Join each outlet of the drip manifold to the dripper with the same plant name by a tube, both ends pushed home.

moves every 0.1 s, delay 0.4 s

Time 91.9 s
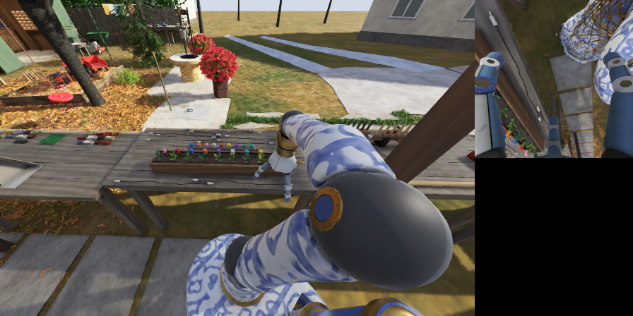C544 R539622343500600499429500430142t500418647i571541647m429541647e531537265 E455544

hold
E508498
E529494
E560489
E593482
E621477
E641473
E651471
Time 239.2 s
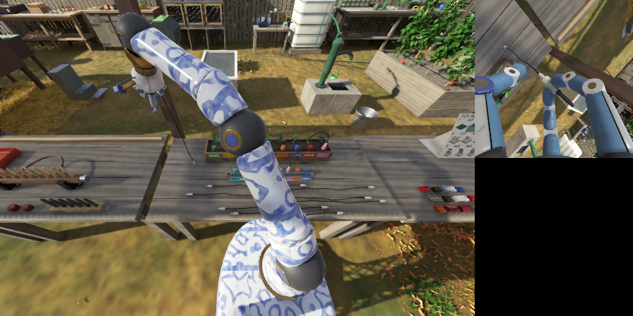C551 R424579384465584541476449583035t500448646i512498642m488497642e504556309 E500551

hold
hold
hold
hold
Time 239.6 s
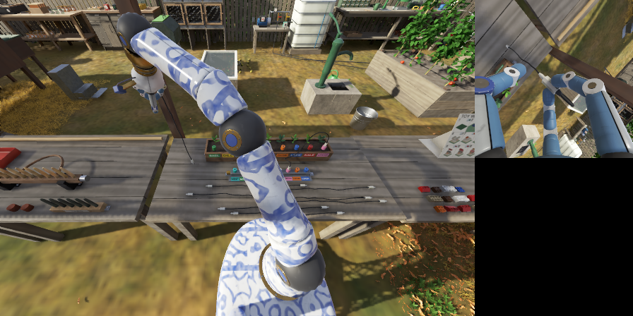C551 R424579384465584541476449583035t500448646i512498642m488497642e504556309 E500551

hold
hold
hold
hold
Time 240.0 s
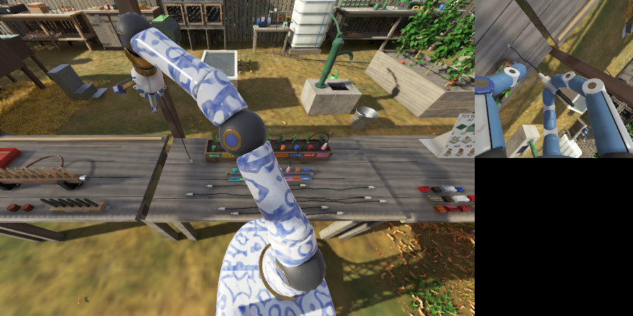C551 R424579384465584541476449583035t500448646i512498642m488497642e504556309 E500551

hold
hold
hold
hold
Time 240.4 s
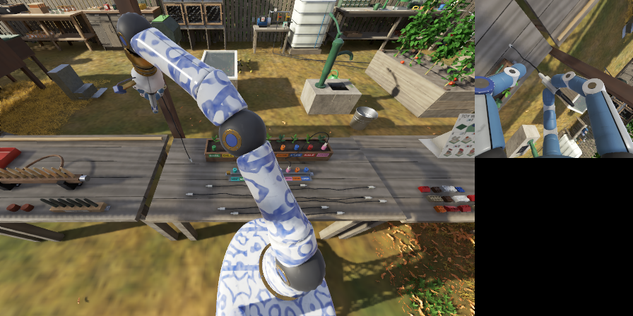C551 R424579384465584541476449583035t500448646i512498642m488497642e504556309 E500551

hold
hold
hold
hold
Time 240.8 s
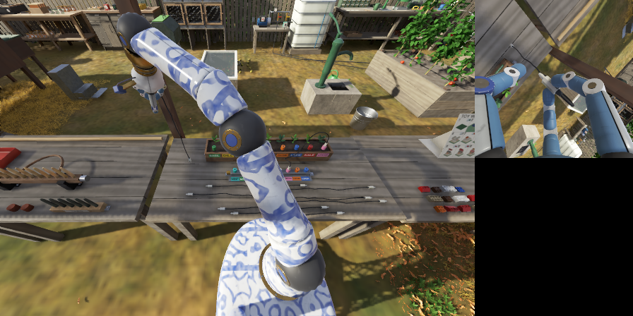C551 R424579384465584541476449583035t500448646i512498642m488497642e504556309 E500551

hold
hold
hold
hold
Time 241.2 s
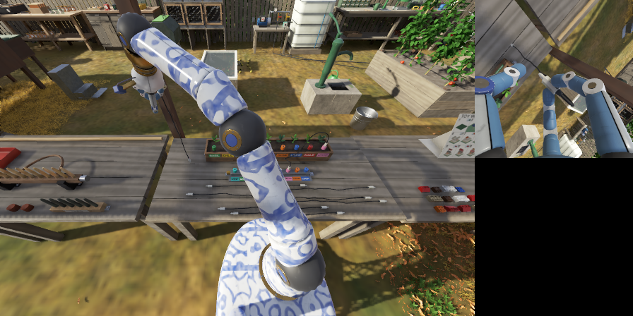C551 R424579384465584541476449583035t500448646i512498642m488497642e504556309 E500551

hold
hold
hold
hold
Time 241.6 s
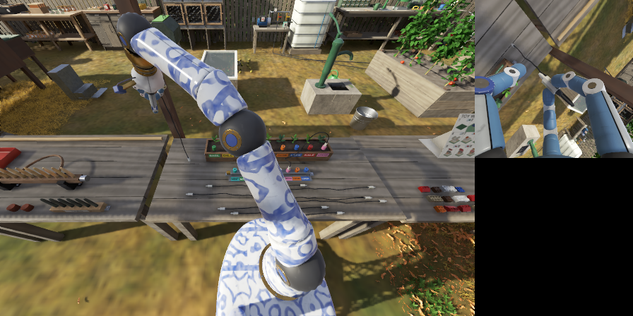C551 R424579384465584541476449583035t500448646i512498642m488497642e504556309 E500551

hold
hold
hold
hold
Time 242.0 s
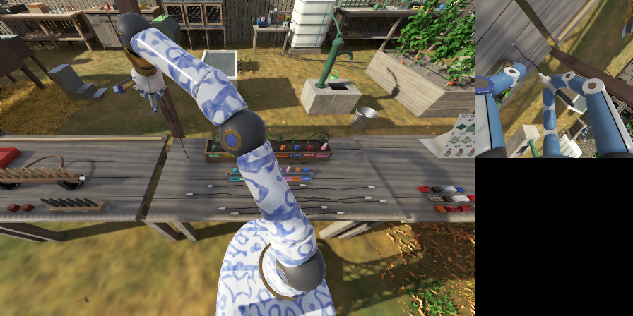C551 R424579384465584541476449583035t500448646i512498642m488497642e504556309 E500551

hold
R501500499
R501500498
R502499496
R503499493
